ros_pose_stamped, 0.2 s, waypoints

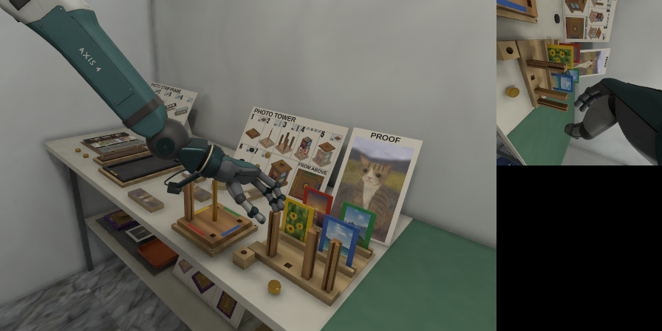R -57 -664 215, -60 -48 -64, 60 -80 4, 39, tips 15 20 124, 21 74 125, 4 74 126. Base. Camera -554 -472 535, 88 -26 -39, -26 -96 5
pose: {position: {x: -0.0574, y: -0.6641, z: 0.2151}, orientation: {x: 0.862, y: 0.278, z: -0.397, w: 0.150}}
gripper: {position: 0.0390}
thumb: {thumb_x: 0.0149, thumb_y: 0.0198, thumb_z: 0.1244}
index: {index_x: 0.0212, index_y: 0.0739, index_z: 0.1255}
middle: {middle_x: 0.0039, middle_y: 0.0738, middle_z: 0.1257}
base: {forward: 0.0000, left: 0.0000, turn_left: 0.000}

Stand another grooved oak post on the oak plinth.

pose: {position: {x: -0.0566, y: -0.6640, z: 0.2152}, orientation: {x: 0.861, y: 0.278, z: -0.398, w: 0.149}}
gripper: {position: 0.0391}
thumb: {thumb_x: 0.0150, thumb_y: 0.0196, thumb_z: 0.1244}
index: {index_x: 0.0212, index_y: 0.0739, index_z: 0.1254}
middle: {middle_x: 0.0039, middle_y: 0.0739, middle_z: 0.1256}
base: {forward: 0.0006, left: 0.0000, turn_left: 0.000}
